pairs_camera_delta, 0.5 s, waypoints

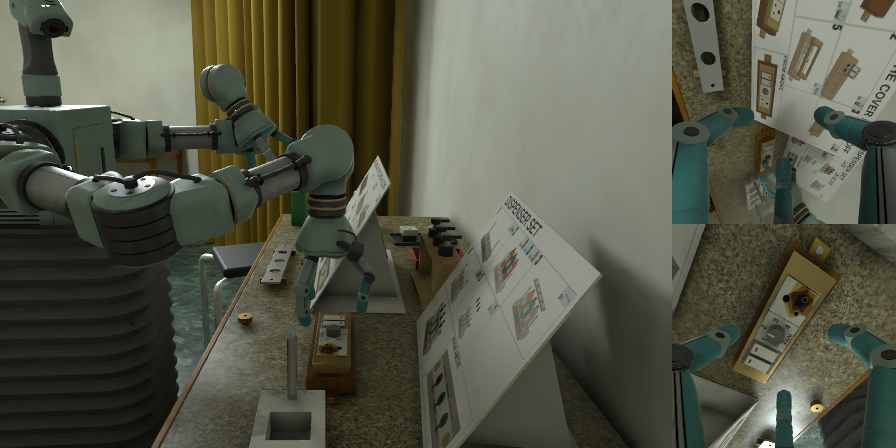R -16 129 810, -1 97 26, -100 -2 2, 96, tips 0 -56 146, 48 28 146, -48 28 146. L -115 -111 1114, 56 82 6, 71 -52 48, 67, tips 0 42 147, 36 -21 146, -36 -21 146. Base. Camera 430, 1 -97 -25

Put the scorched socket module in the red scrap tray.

R: position x=+0 y=+49 z=+11 grip=+1 thumb thumb_x=+0 thumb_y=+0 thumb_z=+0 index index_x=+1 index_y=+0 index_z=+0 middle middle_x=-1 middle_y=+0 middle_z=+0 | L: position x=+0 y=+0 z=+0 grip=+1 thumb thumb_x=+0 thumb_y=+0 thumb_z=-1 index index_x=+0 index_y=+0 index_z=+0 middle middle_x=+0 middle_y=+0 middle_z=+0
